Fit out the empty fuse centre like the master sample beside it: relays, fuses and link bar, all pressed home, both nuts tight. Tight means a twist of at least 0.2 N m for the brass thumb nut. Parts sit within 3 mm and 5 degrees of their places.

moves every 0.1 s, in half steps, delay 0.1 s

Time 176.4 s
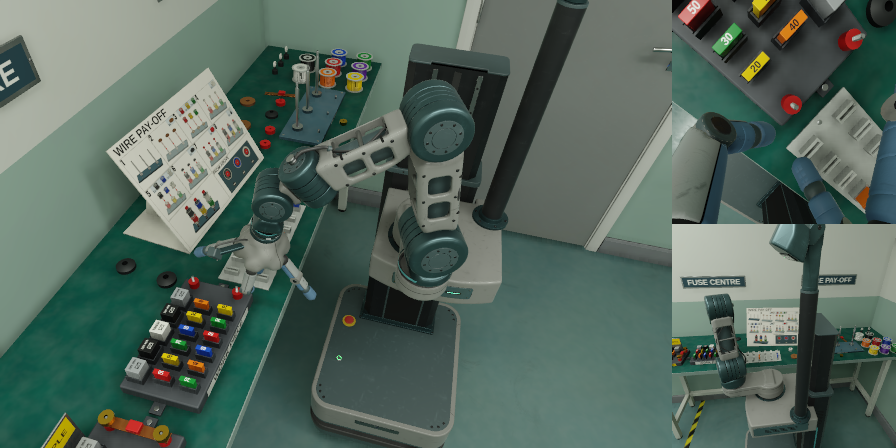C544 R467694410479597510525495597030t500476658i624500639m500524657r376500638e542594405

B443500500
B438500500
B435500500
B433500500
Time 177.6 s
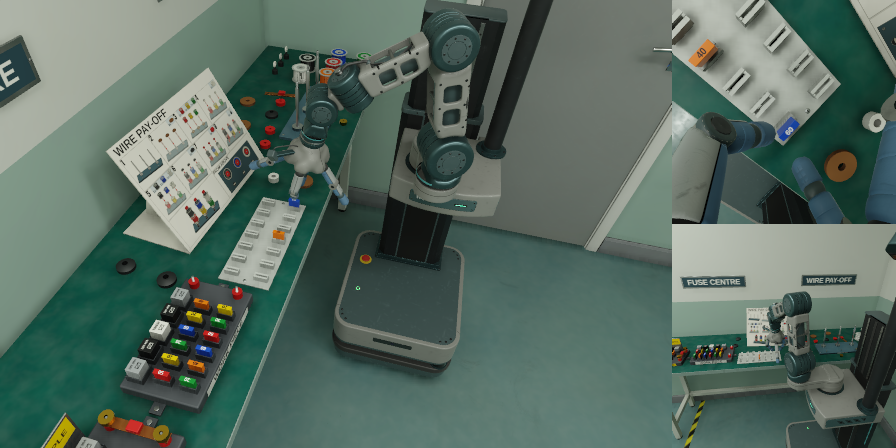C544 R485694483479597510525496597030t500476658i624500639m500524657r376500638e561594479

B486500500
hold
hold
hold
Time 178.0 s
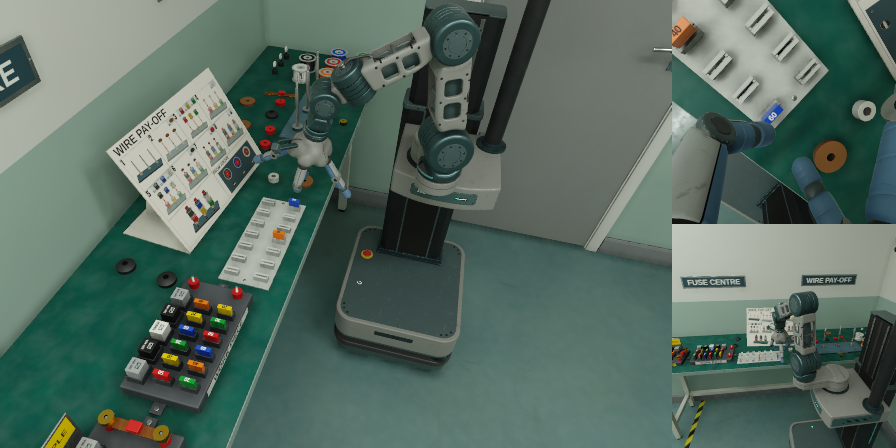C544 R487694488479597510525496597030t500476658i624500639m500524657r376500638e562594486

hold
hold
hold
R493486539499500498500
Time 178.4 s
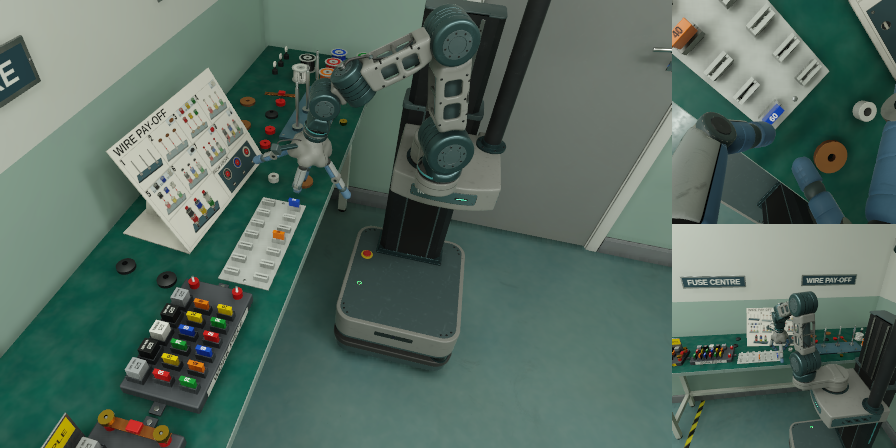C544 R486694488479597510525495597030t500476658i624500639m500524657r376500638e562594485

R487470580497500497500
R483458609499500496500
R482454618498500494500
R481454623498500494500
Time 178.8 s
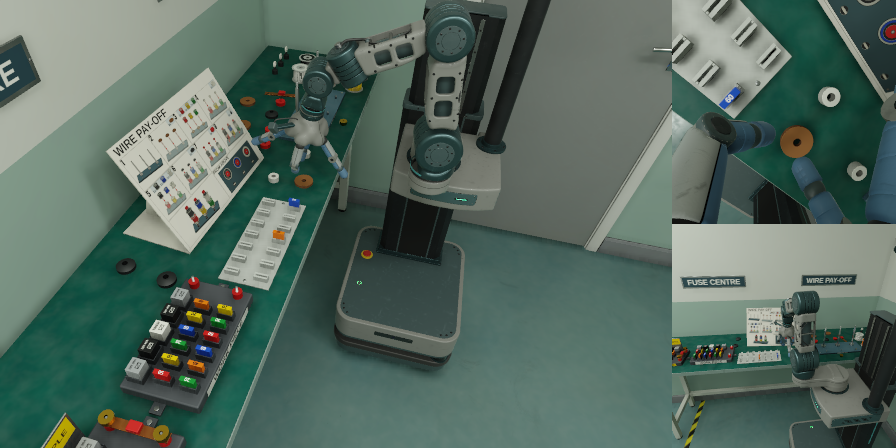C544 R484688504481598509525496597030t500476658i624500638m500524657r376500638e562594488

R481454626498500494500
R482454625498500494500
R481454623499500496500
R480454624499500496500
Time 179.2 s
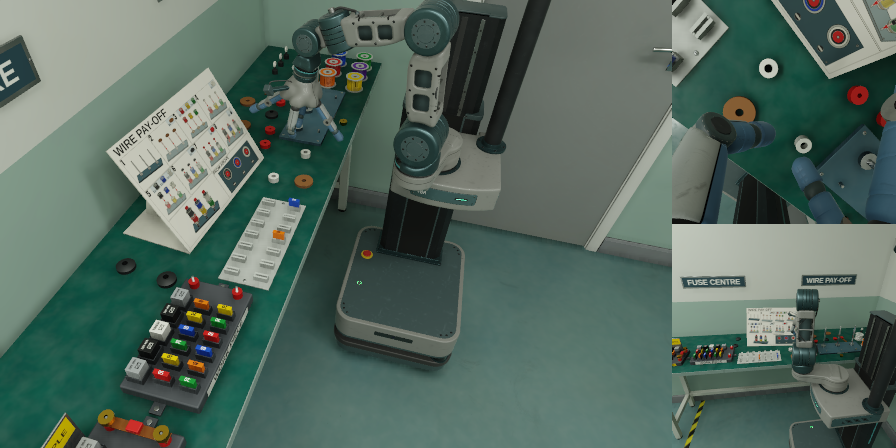C544 R480678530485599507524497597030t500476658i624500638m500524657r376500638e554594494

R480456624498500494500
R481462626498500494500
R479470627499500496500
R479478630497500497500
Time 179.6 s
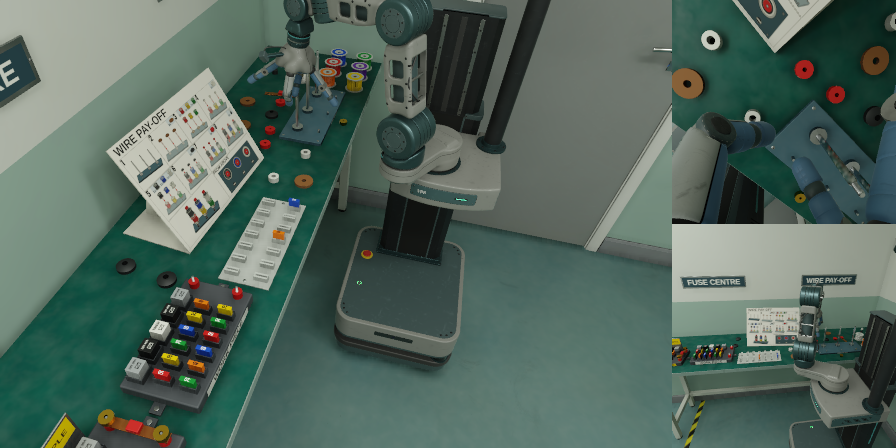C544 R476669557489599505524497597030t500476658i624500638m500524657r376500638e541595507

R479486630496500495500
R479496633498500494500
R480504632499500496500
R480506632499500496500
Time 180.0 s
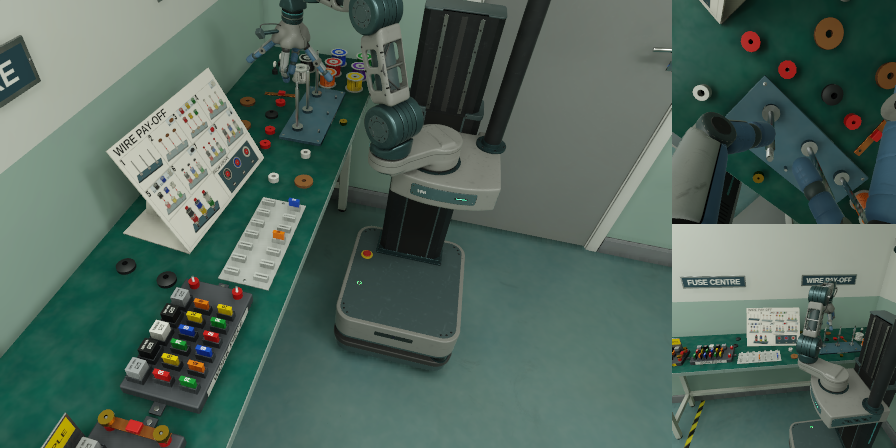C544 R472667584493600503523499597030t500476658i624500638m500524657r376500638e527598527

R480506632499500496500
R480508632497500497500
R479508627497500497500
R484506613499500496500
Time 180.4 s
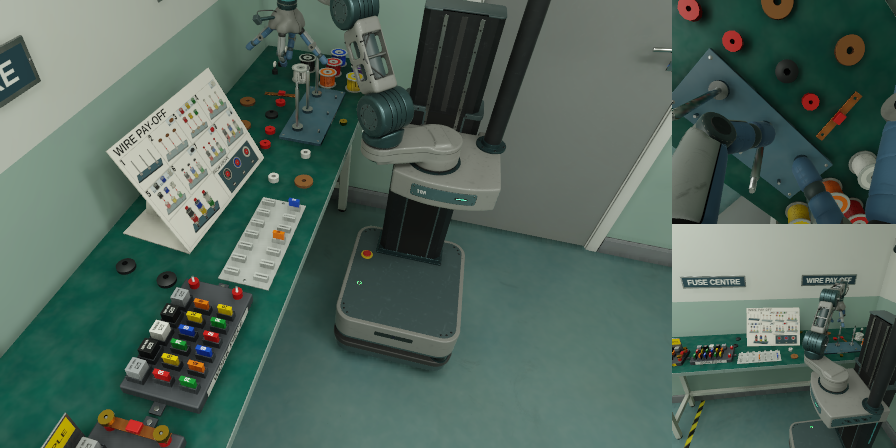C544 R468668612497600501523500597030t500476658i624500638m500524657r376500638e516606552

R484506595
R486504578500500500500e502512598
R492504563500500500500e512504588
R495504548e516500567
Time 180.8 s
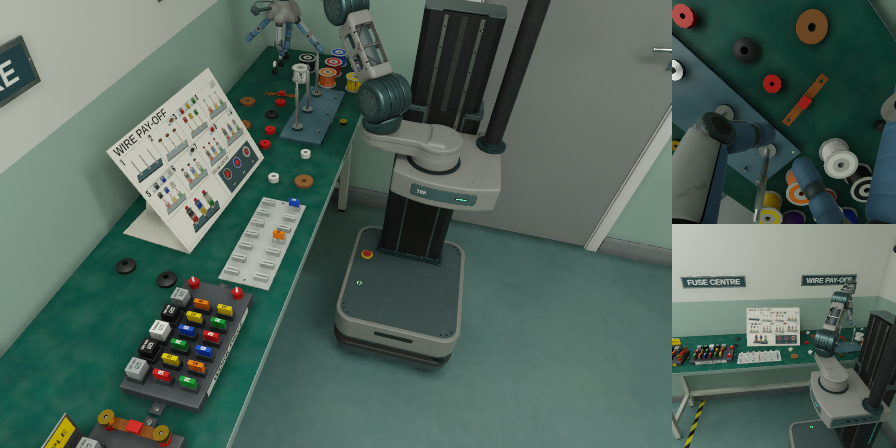C544 R465669631500600501523500597030t500476658i624500638m500524657r376500638e512613576

R493502536500500500500e517498556
R497502525e516498539
R500502513e511498517
hold
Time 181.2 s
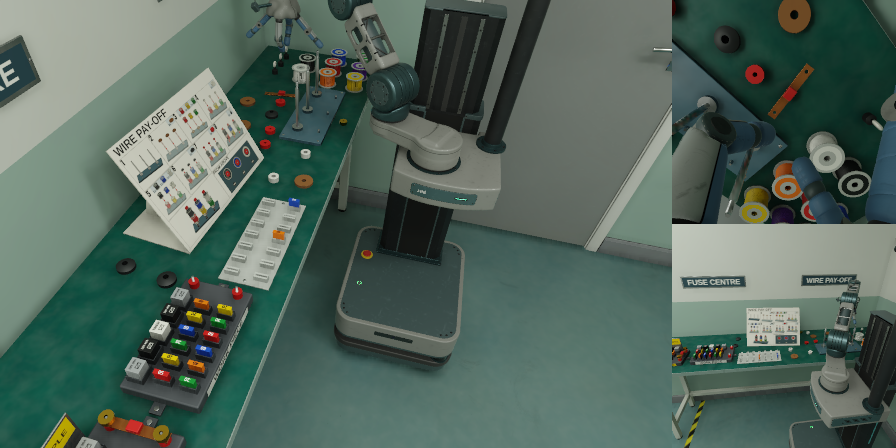C544 R465670639500600500523500597030t500476658i624500638m500524657r376500638e515614588

hold
hold
R497534487500510500500
R494568477500520500500e500482474
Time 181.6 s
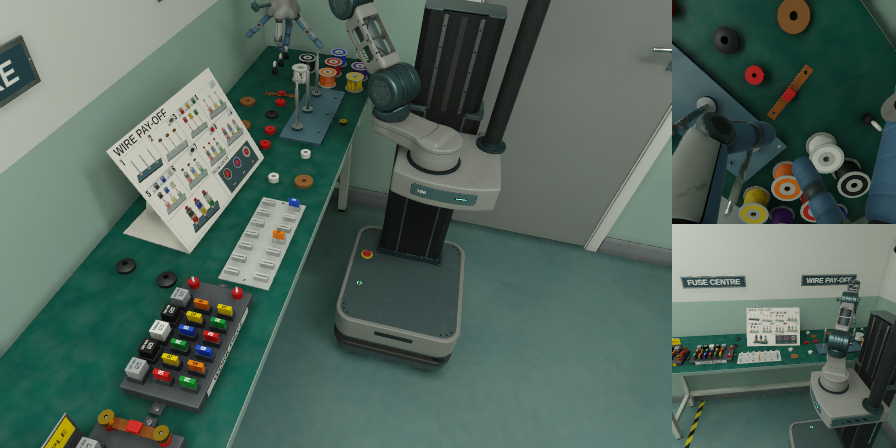C544 R464670638500600500524500597030t500476658i624500638m500524657r376500638e516614588

R494588479500522500500
R498594494500518500500
R495598507500514500500
R490598513
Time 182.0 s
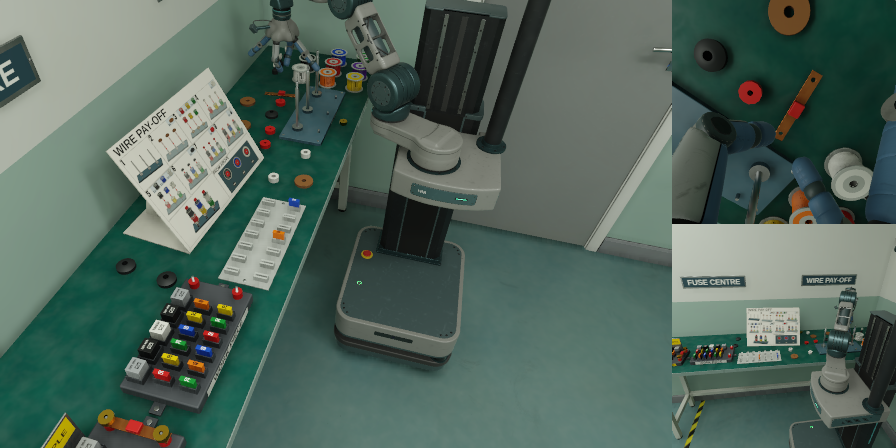C544 R463689635500600500537500593030t500476658i624500638m500524657r376500638e515612585

R489594519500488500500
R489584519501470502500
R493568513501472502500
R497550505501484502500t500505500m500496500
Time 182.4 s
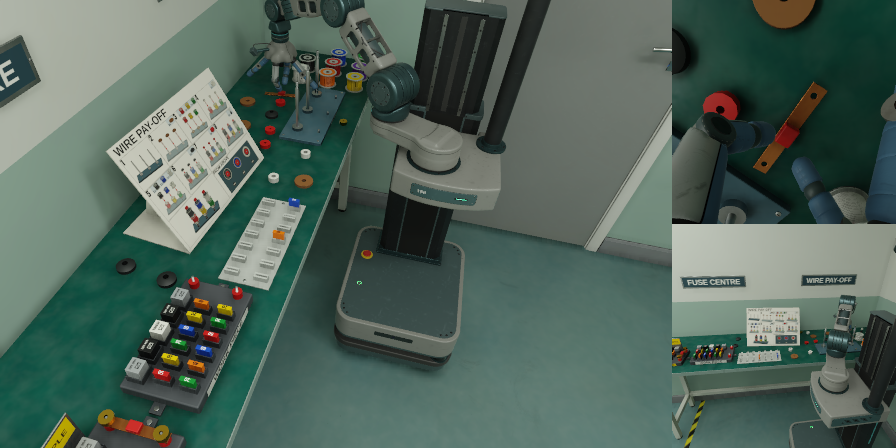C544 R461708639500600500527500596030t500476658i624500638m500524657r376500638e510620590

R498528501
R499512498t500505500m500496500
R500502500t500505500m500495500
Rt500505500
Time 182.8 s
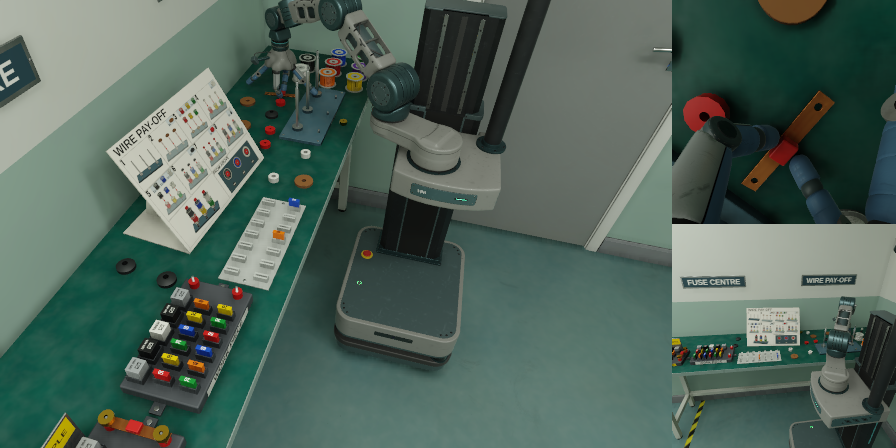C544 R461713639500600500523500597021t500481658i624500638m500521657r376500638e509623592

Rt500505500m500495500
Rt500501499m500499499
Rt500511494i499500501m500484491r502500502
R500494497500502500500t500520487i496500504m500469480r505500504
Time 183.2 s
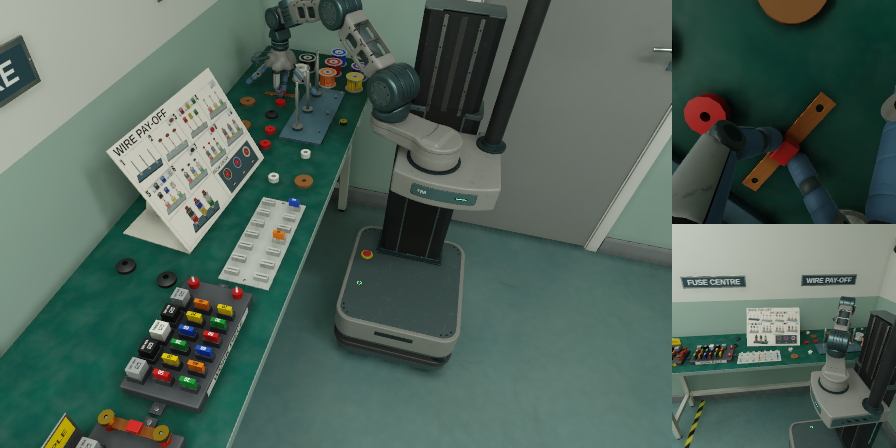C544 R461713639500600500523500597016t500484658i624500638m500518658r376500638e509623592

R499464486500514500500t500527482i493500506m500461471r507500506
R496432467500530500500t500525483i493500506r507500506
R493424431500558500500i493500506r507500505
R491432402500586500500t500524484i493500505r507500505e512440426
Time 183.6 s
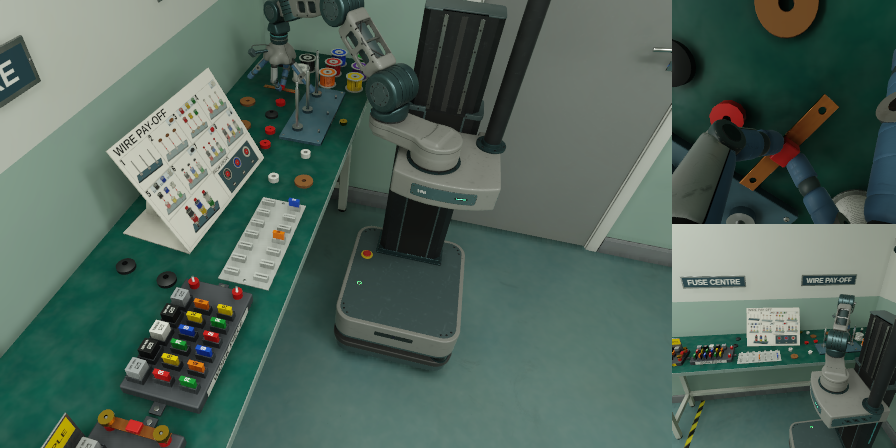C544 R460704635500600500538500592011t500487656i617500644m500517657r383500644e510619588

R488438386500598500500i494500505m500462471r507500505
R491440381499602498500i495500504r507500505
R490440382499604498500i494500504r507500504
R488442384499604498500i498500502r507500504
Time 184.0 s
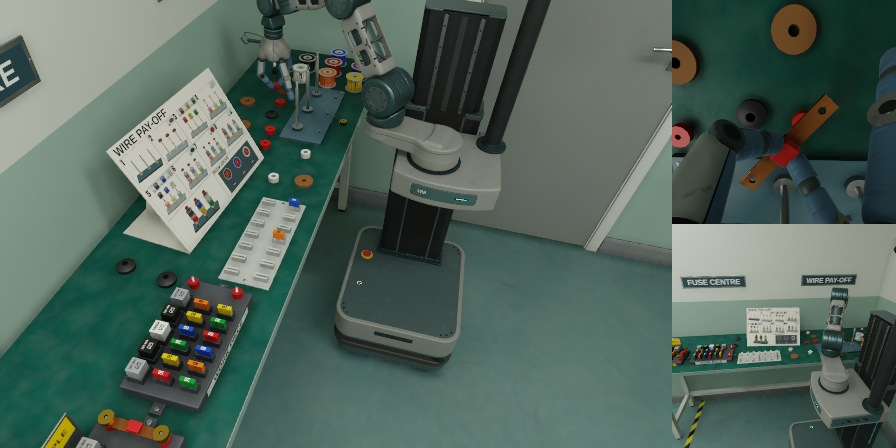C544 R458691611499600501589500546011t500487656i610500649m500517657r392500651e512607571

R491442384499598498500
R493444383499584498500i499500500r506500503
R496450380499548498500i501500500e523476427
R502456378499508498500i499500500r505500502e530478435
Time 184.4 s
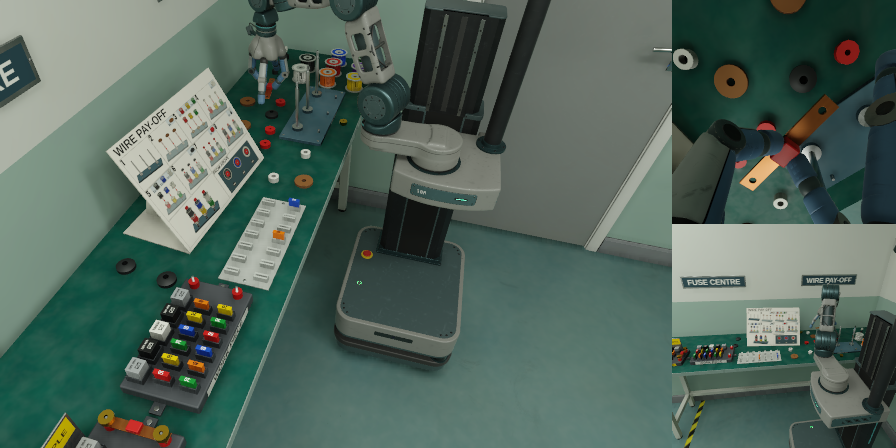C544 R456679586500600500599500483011t500487656i608500651m500517657r399500654e516600552

R509462377499460498500t500523485i497500502
R515470375500424497500i498500501r502500501
R513480373500408497500i497500502
R509488372499408496500
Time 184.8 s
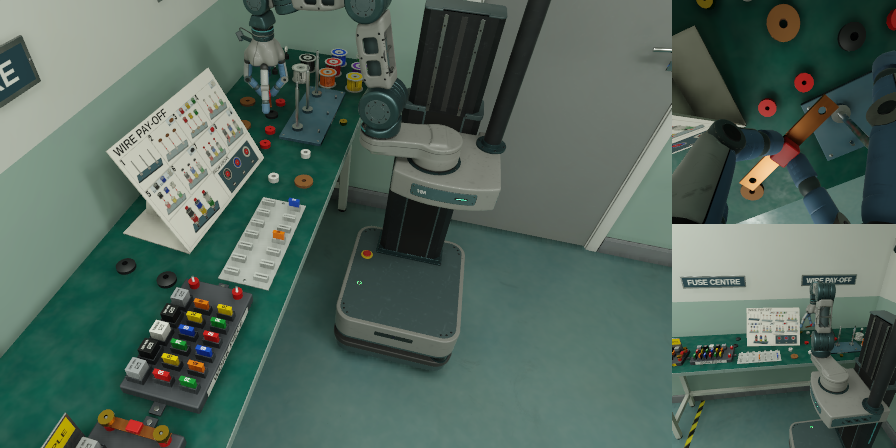C544 R458672560501600501599499516011t500486656i606500652m500517657r402500656e524596538

R501496371497416497500e518496465
R495504370499426498500e509498467
R492512373500434500500e498500466
R488516371500438500500
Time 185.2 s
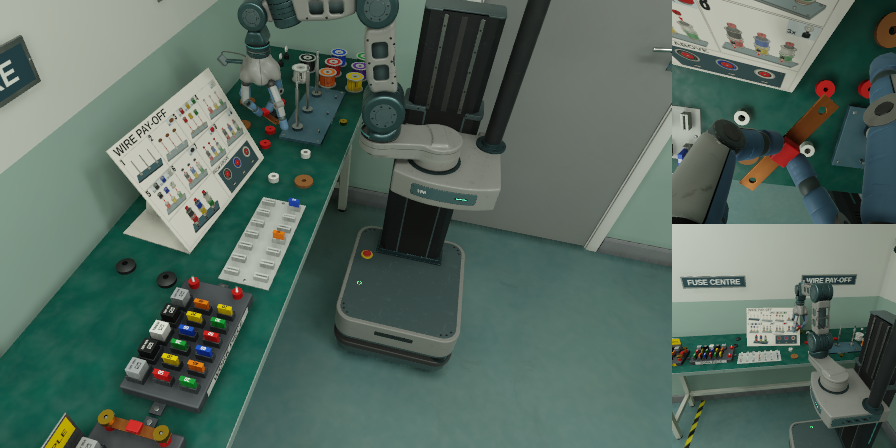C544 R458672533501600502573498569011t500486656i605500653m500517657r403500656e528594529

R487516372499440498500
R487516372499442498500
R488516371500448500500
R488516371500456500500
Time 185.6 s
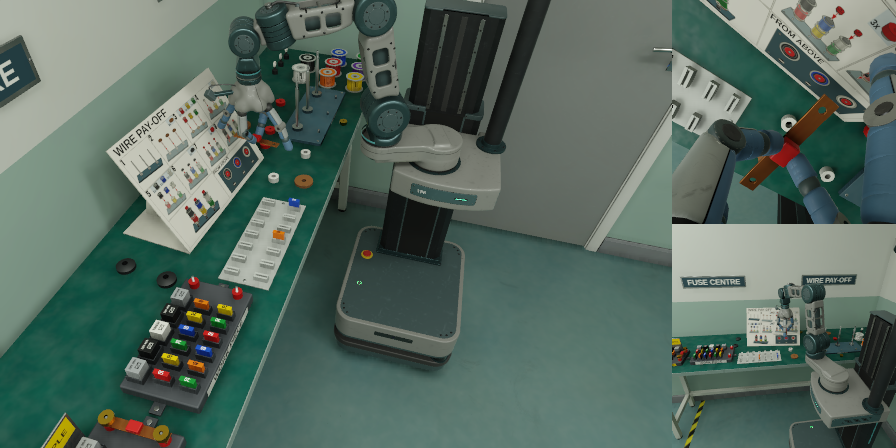C544 R455676506501600503537497593011t500486656i604500653m500517657r403500656e524595520

R489516372498468501500i501500499m500461470
R489518372498482501500
R491518374500496500500e467522437
R491520371500506500500i498500501
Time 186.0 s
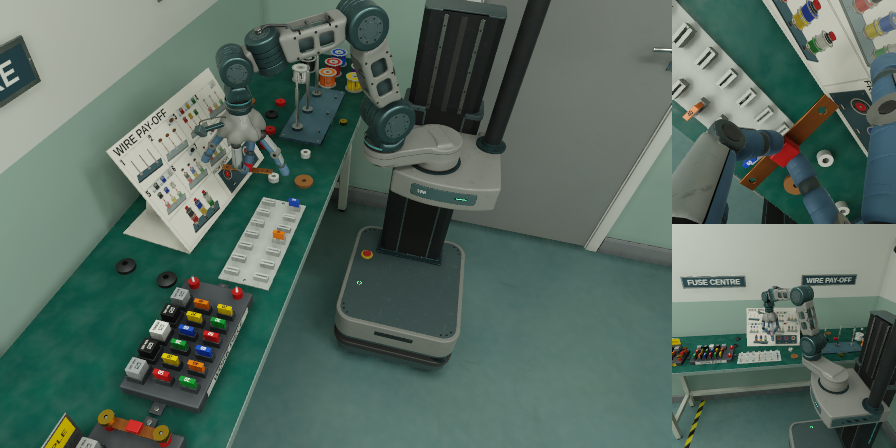C544 R453679479501600503518497598011t500486656i605500652m500517657r403500656e518598507

R491520374498512501500i496500502
R491520374498514501500
R492518378498514501500
R491518387500514503500i497500501
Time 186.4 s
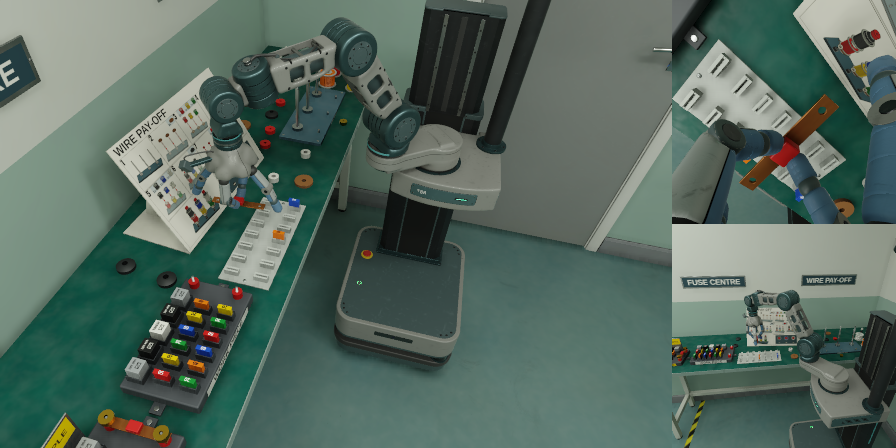C544 R451684453502600503526496597011t500486656i602500654m500517657r403500656e511605491

R493514405500512503500
R495512430500510500500i497500501m500461469
R495506463
hold
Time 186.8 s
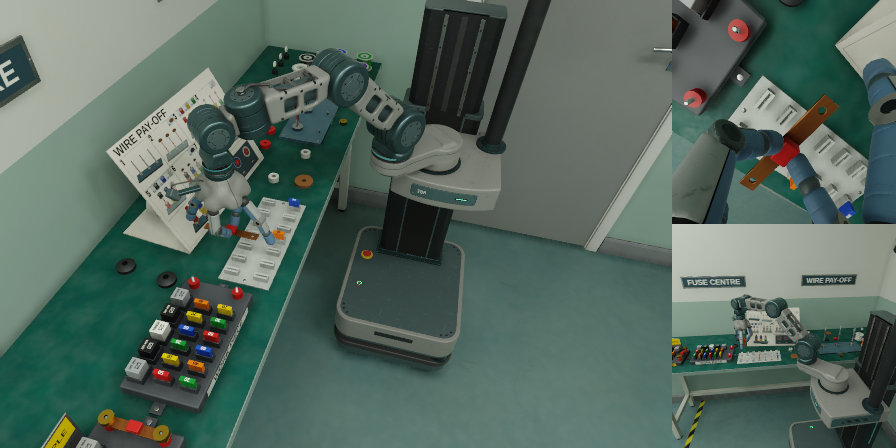C544 R450687434502600504533496594011t500486656i599500655m500516656r403500656e507615476

hold
R501498502498500501500
R500500500
hold
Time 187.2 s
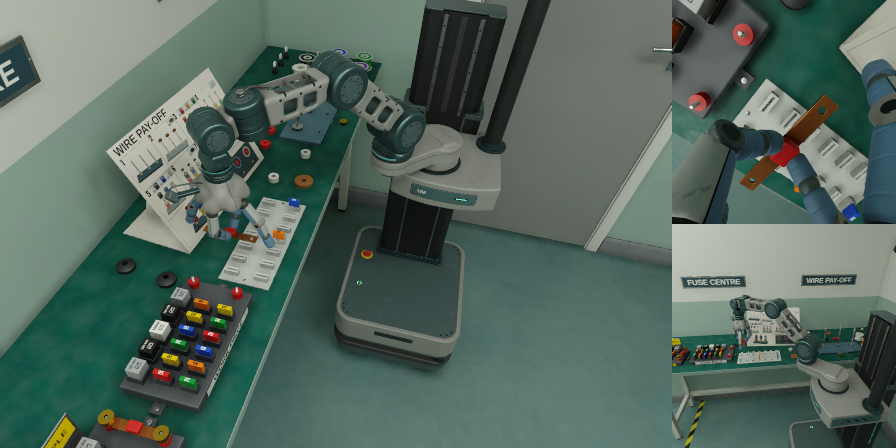C544 R450687434501600503534497594011t500486656i598500655m500516656r403500656e506616475

B504500500
B517500500
B532500500
B544500500
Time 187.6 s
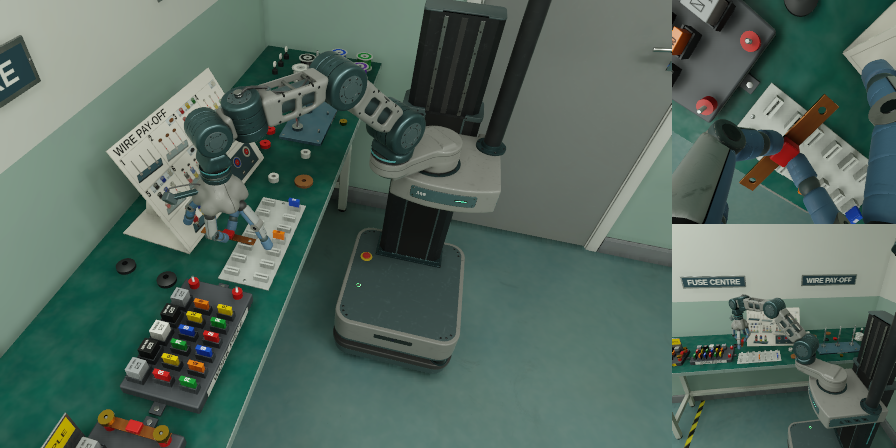C544 R448686430501600503534497594011t500486656i598500655m500516656r403500656e506616472

B548500500
B543500500
B530500500
B514500500
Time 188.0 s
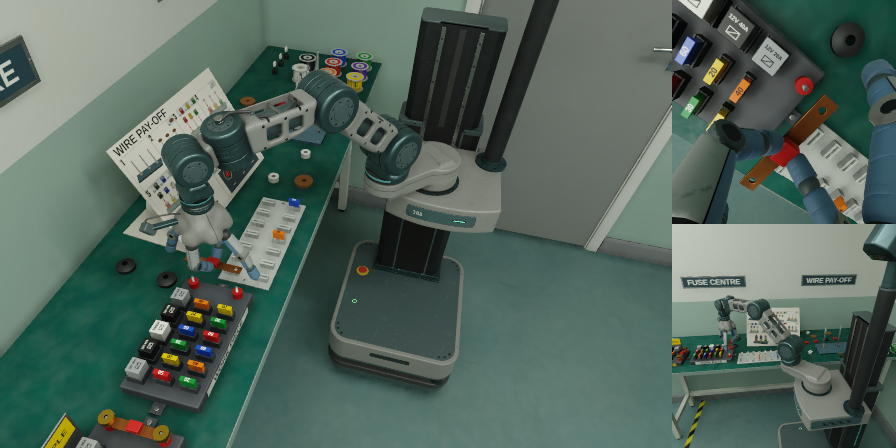C544 R444687410501600503533496594011t500486656i598500655m500516656r403500656e501616453

Rt500522486i499500501
hold
hold
hold
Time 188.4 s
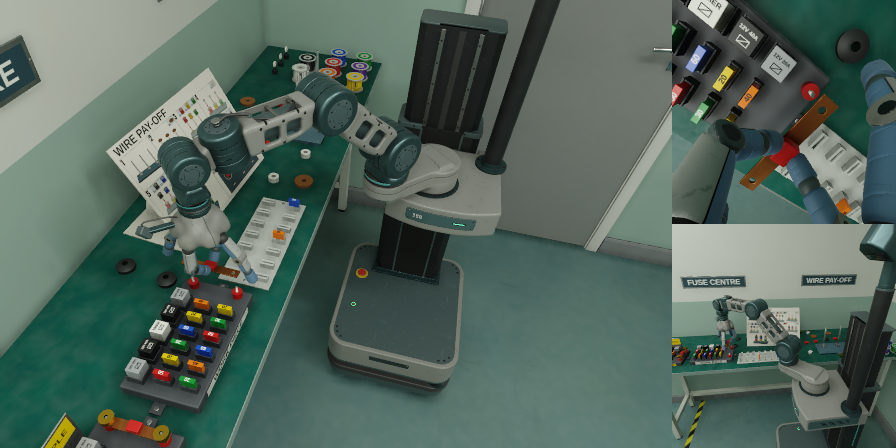C544 R443687409501600503534497594011t500486656i598500656m500516656r403500656e500616450

R501520502
R502540506
R502548506
R501538504500502500500
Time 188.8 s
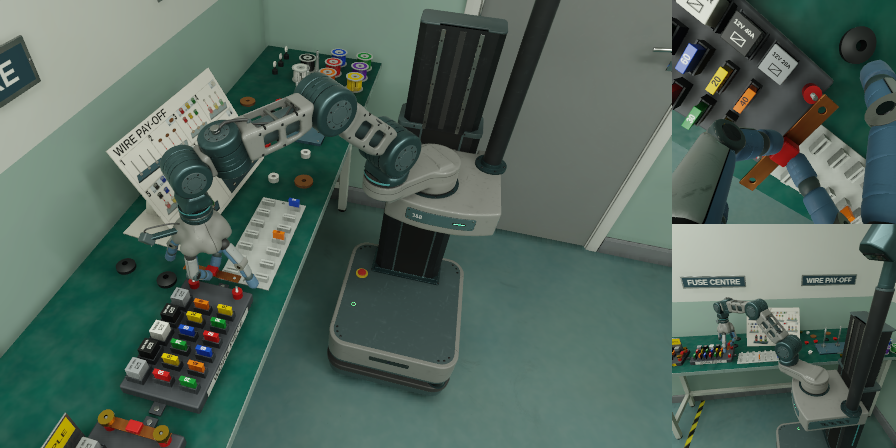C544 R444692409501600503534497594011t500486656i597500656m500516656r403500656e500616450

R501524502
R501512502
hold
hold
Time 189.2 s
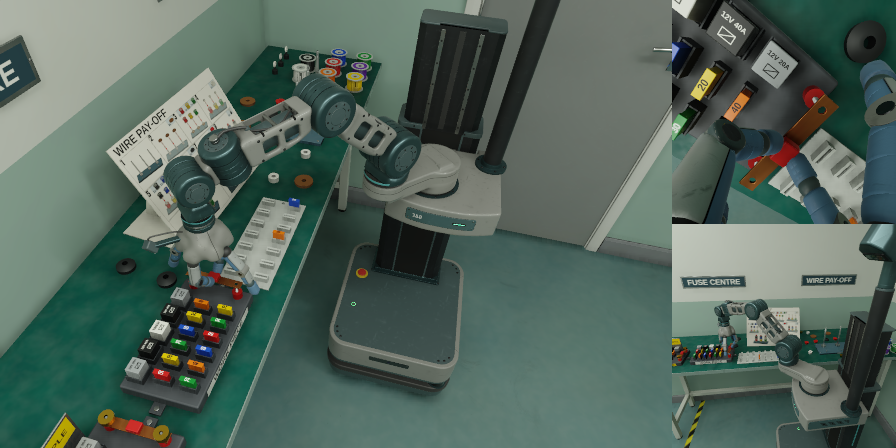C544 R444697410501600503534497594011t500486656i597500656m500516656r403500656e500616450

hold
R499504498498496501500t500525484m500458464
R497508497497494500500t500527482m500455460
R499512498t500528481m500455459
R500514500
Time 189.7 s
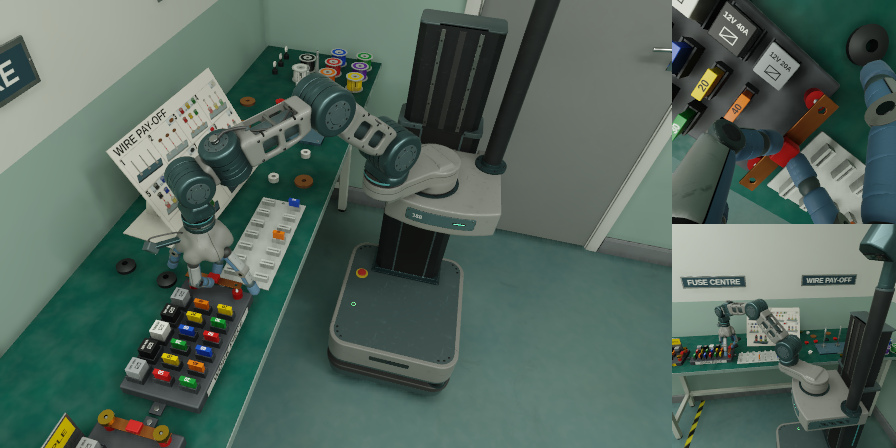C544 R444698410501600502532498595011t500486656i597500656m500516656r403500656e499616450

R501516502
R500518500
R500520500
R500520500
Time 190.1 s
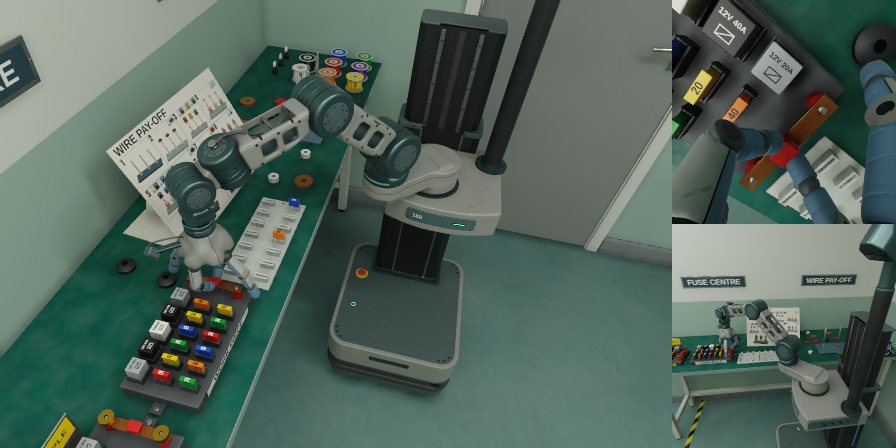C544 R444701410501600502532498595011t500486656i597500656m500516656r403500656e499617450

R500512500
hold
R500508500500500500500
hold
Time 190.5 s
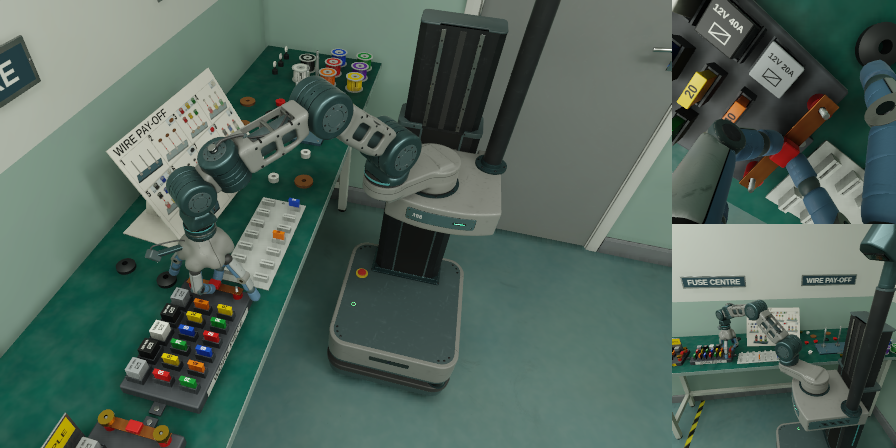C544 R443703410501600502532498595011t500486656i597500656m500516656r403500656e498618450

hold
R500502500t500515492m500474483
R500498500t500501500m500501500
R500496500t500498500m500502500
R500492500t500496500m500503500
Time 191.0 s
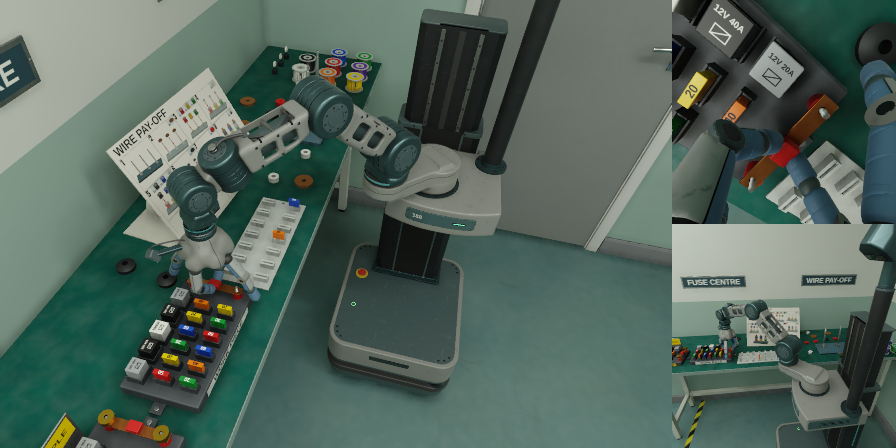C544 R443703410501600502532498595013t500486656i597500656m500517656r403500656e499617450

R500474500
R500456500
R500452500t500497500i509500495r491500495
R500460500t500497501i515500491m500501501r483500490
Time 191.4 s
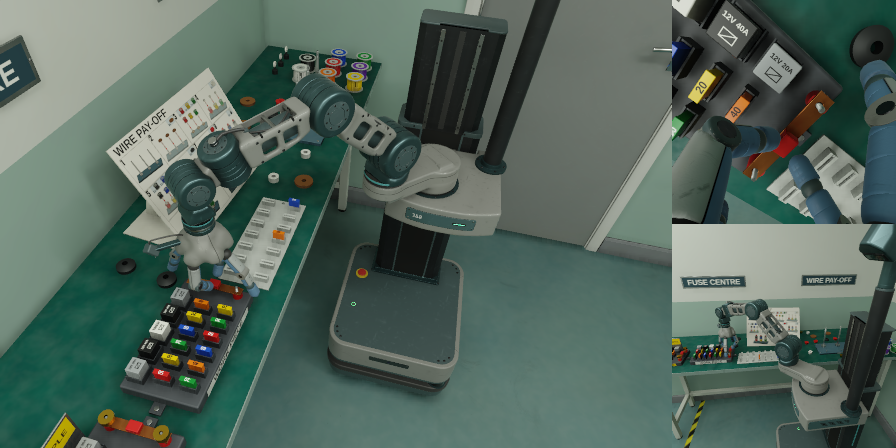C544 R443698410501600502532498595019t500482656i597500656m500520656r403500656e499616450

R500476500t500497501i517500490m500502501r482500489
Rt500498501i517500489r483500488
Ri513500490r489500492
Rt500499500m500501500r492500493
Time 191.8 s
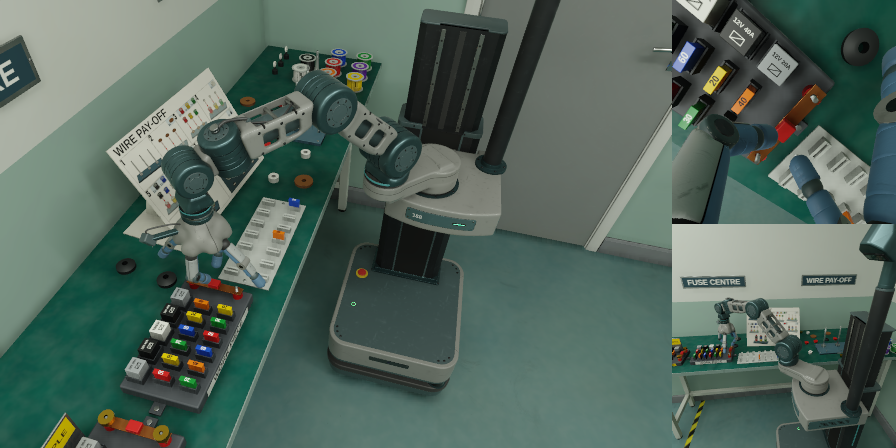C544 R443692410501600502532498595024t500479657i615500646m500521657r385500645e500615451

Ri505500495r495500496
Rt500496502i501500499m500504502r499500499
Rt500479506i493500505m500521506r507500506
Rt500455506i482500513m500546506r519500513
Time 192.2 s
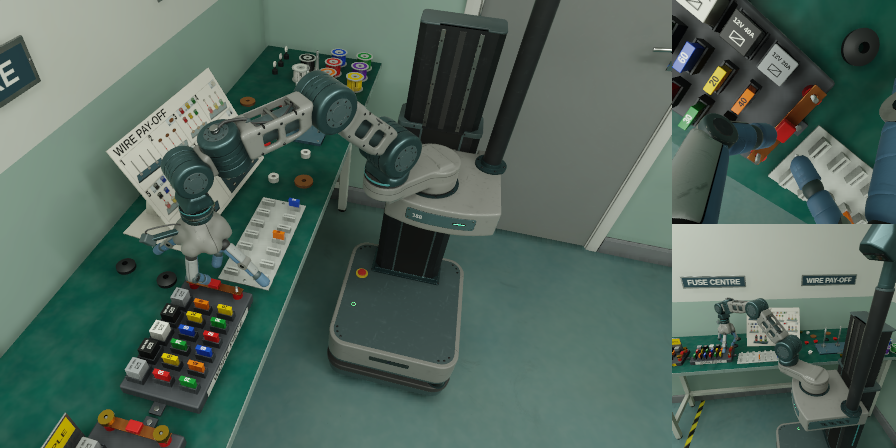C544 R443692410501600502532498595026t500477658i623500639m500522657r377500639e500615451

Rt500440499i475500515m500561500r526500516
Rt500450494i478500513m500553495r523500513
Rm500533493
hold
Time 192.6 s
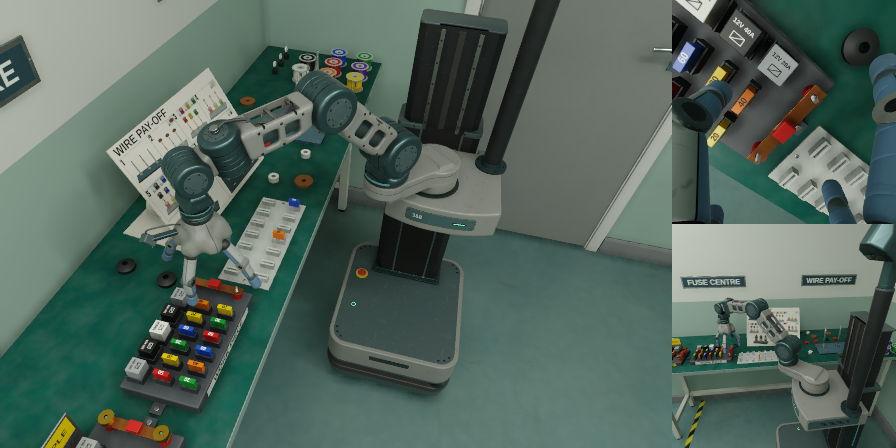C544 R443692410501600502532498595142t500418661i600500654m500579662r400500654e500615451

Ri497500501
hold
hold
Re507500489
